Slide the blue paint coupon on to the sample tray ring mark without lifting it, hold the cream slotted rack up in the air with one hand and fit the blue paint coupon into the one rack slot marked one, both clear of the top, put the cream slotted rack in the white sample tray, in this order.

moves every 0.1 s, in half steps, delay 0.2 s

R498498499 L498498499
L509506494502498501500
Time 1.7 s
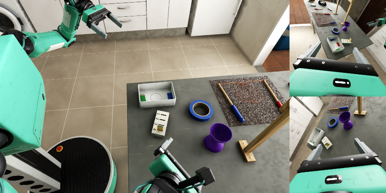C551 R526622295542562566565531430110e452650211 L465597424576545454453488412110e373642487

L528516485503496502460
L549530473504494505460
L567540464505492506476
L576546459505490506500
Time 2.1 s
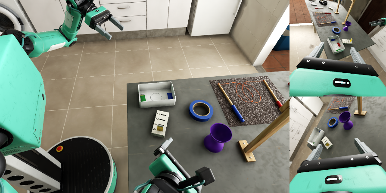C551 R526622295542562566565531430110e452650211 L471601421576548456456489411069e379641486

L576548459504490508500
L576550459506488509500
R497498500 L573550459507488510500
L573552459506488509500
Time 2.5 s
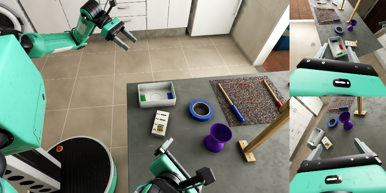C551 R526622295542562566565531430110e452650211 L486610414576554463462490408065e392644482

L574554462506488509500
L573556464507486510500
L571556462506484512500
L568560463507484515500
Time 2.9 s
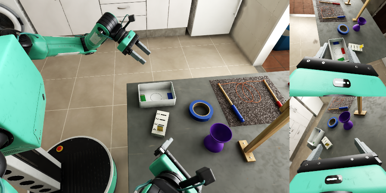C551 R526622295542562566565531430110e452650211 L503622405574561473471492405065e409647473

L567562464507484515500
L565566468506482516500
L561570470506480519500
L551572473508478520500
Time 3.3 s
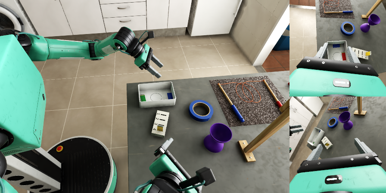C551 R526622294542562566565531430110e452650211 L520637396569571486485495401065e426650458

L540572479507476522500
L527566487505478521500
L512556494503482517500e523490477
L503536500502486511500e515484496
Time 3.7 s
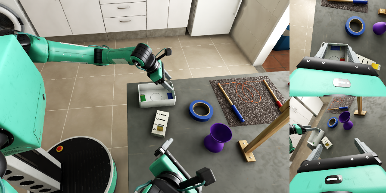C551 R526622294542562566565531430110e452650211 L530653391558582500502499400065e435650446

hold
hold
hold
hold
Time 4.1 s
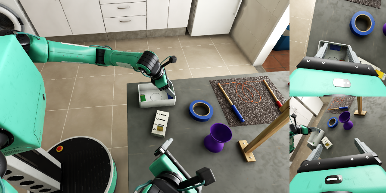C551 R526622294542562566565531430110e452650211 L530658391553585505508500400065e437648446

hold
L496498502
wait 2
L498502503
L499526502
L500552503
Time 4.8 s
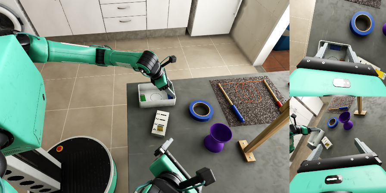C551 R526622294542562566565531430110e452650211 L530658391553585505508500400065e437648446

L500556503500502500500
L499544502
L496530502500500500500
L496520502
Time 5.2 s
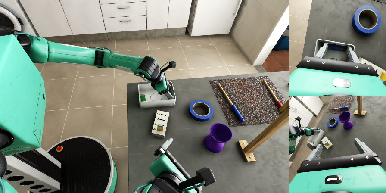C551 R526622294542562566565531430110e452650211 L531666391553585504508500400065e434652446

L497510500
hold
hold
hold
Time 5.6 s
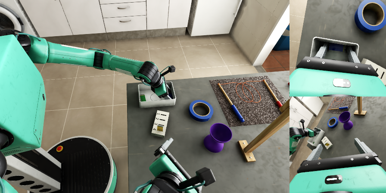C551 R526622294542562566565531430110e452650211 L530672391553585504508500400065e433654446

hold
L499500502
L499502502500500500491
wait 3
L497498500500498500500
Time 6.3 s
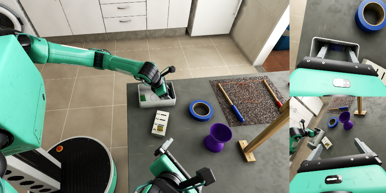C551 R526622294542562566565531430110e452650211 L531672391553585505508500400059e433654446

L490498503500490500500
L482498504498480499500e502496501
L477498505498472499500e505486506
L475498507500468500500e510480507
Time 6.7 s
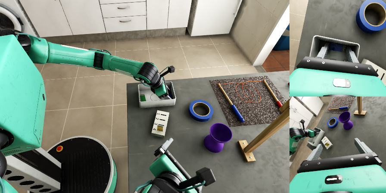C551 R526622294542562566565531430110e452650211 L529672392552585508516500401059e432654446

L473498507500466500500e514480505
L473498507500464500500e515478503
L474498506500466500500e517478500
L475498504500466500500e518478498
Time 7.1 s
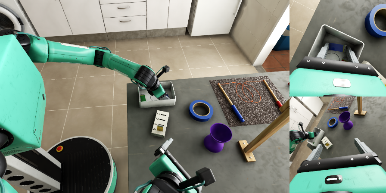C551 R526622294542562566565531430110e452650211 L524672393550585519537500407059e434651447

L474500501500466500500e521478495
L474498501500466500500e520476492
L474498501500464500500e519478491
L474498501500464500500e520478490
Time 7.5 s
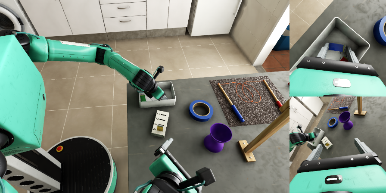C551 R526622294542562566565531430110e452651211 L519673393543585532559500419059e437646447

L474500499499466502500e521480488
L475498497499466502500e521478488
L477498498500470500500e519478491
L483498500500478500506e516476494
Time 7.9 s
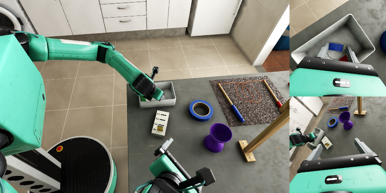C551 R526622294542562566565531430110e452650211 L513673393532585542580500440059e442640445

L488500499500488500500
L494498501499496502500
L497492500492500504500e504486505
L502488501484500508500e507468515
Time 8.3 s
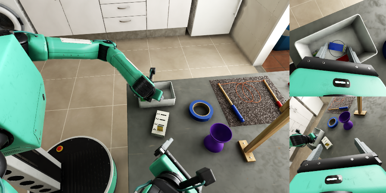C551 R526622294542562566565531430110e452650211 L511673393527585546586500449065e444637444

L503490500478500514500e504466518
L503494500471500516467e500470520
L504498498468500517500e498474520
L501500498468500517500e496478519
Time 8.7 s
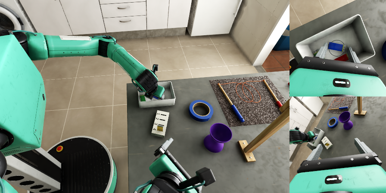C551 R526622294542562566565531430110e452650211 L512671392520592535586500449064e445632447

L501502498467500518500
L501500498468500517500
L501502498474500516500
L501500498482508512500
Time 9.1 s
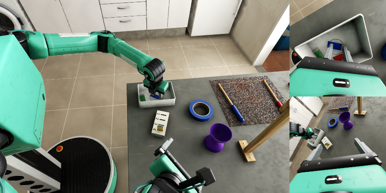C551 R526622294542562566565531430110e452650211 L513671392507599512586500449032e444628451

L500500500490544507500
L499498502496582502500
L498496503500602500500
L497498500500606500500
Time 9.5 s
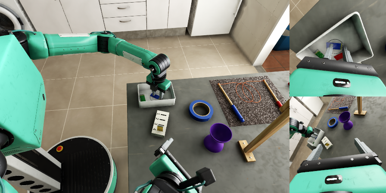C551 R526622294542562566565531430110e452650211 L513672391500600500573500432032e443629452

L497498500500604500500
L497498500500604500500
L497498500499604502500
L499498502499600502500
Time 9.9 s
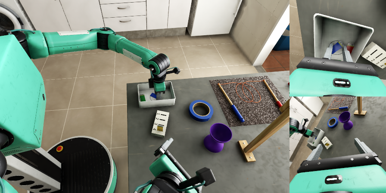C551 R526622294542562566565531430110e452650211 L513671391500600500504500400032e444625453

L499498502500562500500
hold
hold
hold
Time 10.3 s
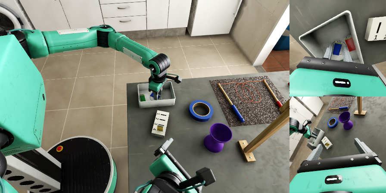C551 R526622294542562566565531430110e452650211 L513671391500600500449500414032e444622454

L496504502500502500500
L496508502500504500500
L496510502500504500500
R497498505 L496508502500504500481
R493504524497496500500
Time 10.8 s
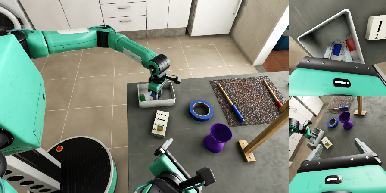C551 R526622294542562566565531430110e452650211 L513673391500600500448500415032e444622454

R488512548494492498466 L496496502
R484522574491488499500 L499476502
R480528589488484499500 L499450502498500499500
R477532594487480498500e543514560 L499428502498502496500
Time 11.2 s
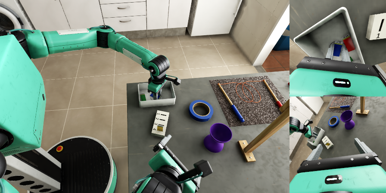C551 R525625301540564566567528432096e456651216 L513673392500600500446500416024e444622454

R476534596487480498500e543516567 L500420500496506495500
R479538595487480498500e539514565 L500430497493514490500
R479540591486478495500e535512564 L502450497489522485500
R479546588485474494500e531512567 L503462495484528481500
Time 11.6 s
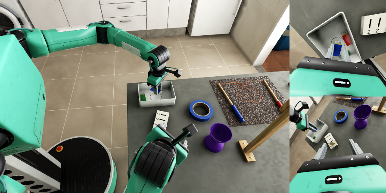C551 R521632322531570564577522439076e465654229 L513658391503600498443500418024e444615457

R480552584482474494500 L503464495481530482500
R483554576482472494500 L502464494481528482500
R483556564483472493500 L501464491481528482500
R485560548483472490500 L503466490480528483500
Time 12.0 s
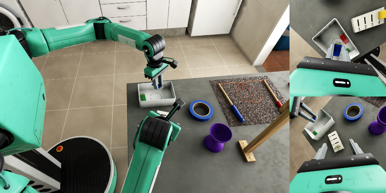C551 R517643340522577560587512453076e472655242 L514650390514598485428500431024e439615463

R489558536484472491500 L503464490479528485500
R494552523490480493500 L501466491479528488500
R495544511493490495500 L501466488478528487500
R495526504 L499466487477528488500
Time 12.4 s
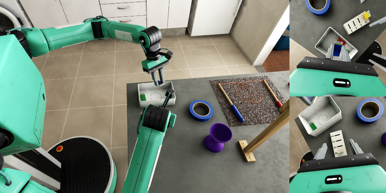C551 R515656350515583554596502471076e473656247 L515642389521592467415500448024e435617466

R497506500 L499466487475528490500
L499468487476528493500
L499468487476528493500
L499466487475528494500
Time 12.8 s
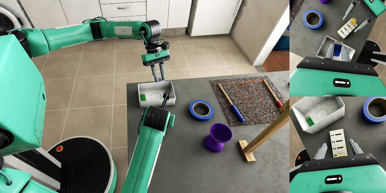C551 R515661351514584552596500474076e473657247 L515636386519583447406500467024e433621467

L499468487475528494500
L498468486473528496500
L496468485475528497500
L496468485476528500500
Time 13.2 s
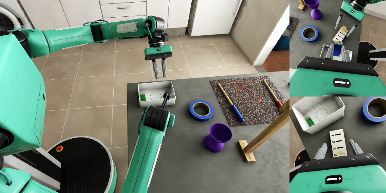C551 R515661351514584552596500474076e473657247 L515629384510572431401500485024e434623465

L498468486474528501500
L498468486474528501500
L497470488476528503500
L495474489479524502500
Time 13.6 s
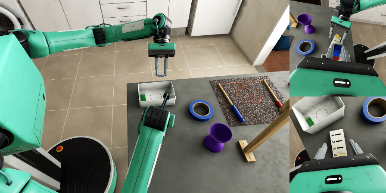C551 R515661351514584552596500474076e473657247 L515622381492555417400500509024e439627458

L497480490483518503500
hold
hold
L497498500500500500500
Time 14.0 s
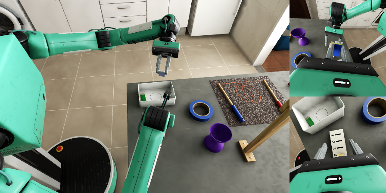C551 R515661351514584552596500474076e473657247 L515618379479543412403500524024e443627453

L497498500
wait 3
R497496500 L497498498
hold
hold
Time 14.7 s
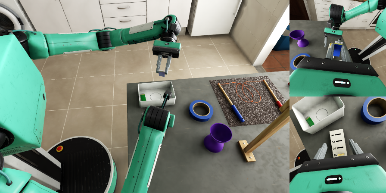C551 R515661351514584552596500474076e473657247 L515617378477543412403500525024e443627453

hold
Re503492495
Re514470480
Re524452470
R498498499500498500500e526446467
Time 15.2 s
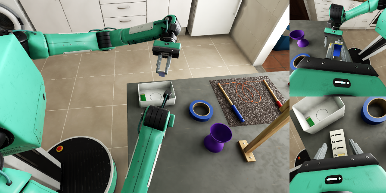C551 R515661351514584552596500474076e474654245 L515617378477543412403500525024e443627453

Re521450471
hold
hold
hold
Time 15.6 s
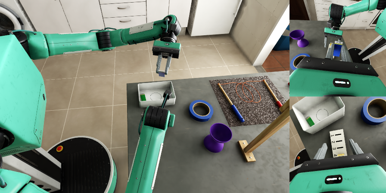C551 R515661351514584552597500474076e478646240 L515617378477543412403500525024e443627453

hold
R497518498
R497536498500500500494
R497548498
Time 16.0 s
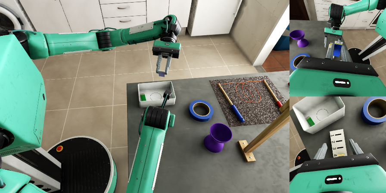C551 R515661351514584553597500474076e478645240 L515617378477543412403500525024e443627453

R496548499
R496538499
R498520499
R500508500
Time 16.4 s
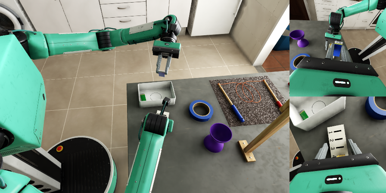C551 R514672351514584553597500474070e474650238 L515617378477543412403500525024e443627453

hold
hold
R497496500500500500476
hold
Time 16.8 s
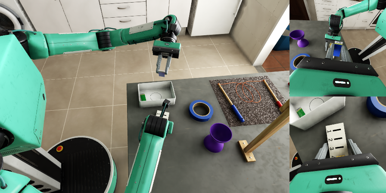C551 R515674351514584553597500474070e474650238 L515617378478543412403500525024e443627453

hold
hold
R497494500
R497476500
R497454500501500498500
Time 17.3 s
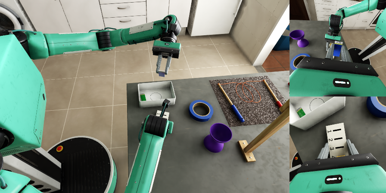C551 R515673351514584553597500474058e474650238 L515617378477543412403500525024e443627453

R500430500504500498500
R499414502510500497500 L497498498
R497410510521500495500 L500498483
R497416518530500492500 L501500464
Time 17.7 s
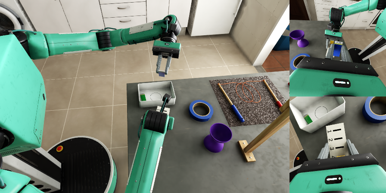C551 R515660351515582555597500474058e477646238 L515617378478543412403500525024e443627453

R497426525536500491500 L504504449
R497436532537500490500 L505508442
R495454541536500491500 L501514457
R494466543530500492500 L496518478
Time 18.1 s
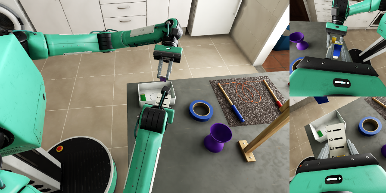C551 R514646355519568571597500474058e476646237 L516618370477543412403500525024e445628449

R495480528519500494500 L496516492
R496490509507500497500 L495510497
L495504497
hold
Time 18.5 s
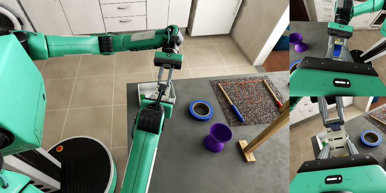C551 R514640362522553582597500474058e473651239 L516622365477543412403500525024e446630446

hold
L499498502
hold
R498498499
hold
L498496503
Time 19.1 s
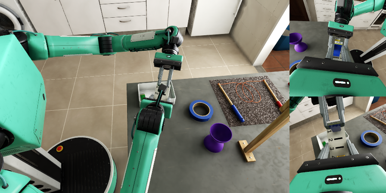C551 R514640362522553582597500474058e473651239 L516622365477543412403500525024e446630446

L499496504501500498500
L500496507
L499498504501498498500
hold
hold
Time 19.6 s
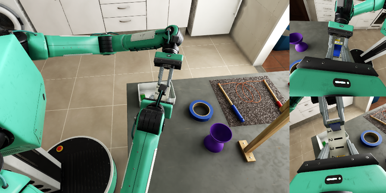C551 R514640362522553582597500474058e473651239 L516622366478543413403500525024e446630447

hold
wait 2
L497500500498500499500
hold
L498504503497500500500
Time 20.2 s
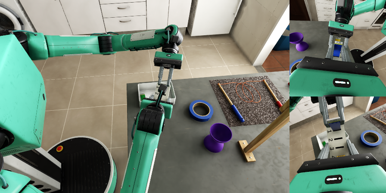C551 R514640362522553582597500474058e473651239 L516622366479543412403501524024e446630447

L499506504
L498510506
L498512506
L498512506
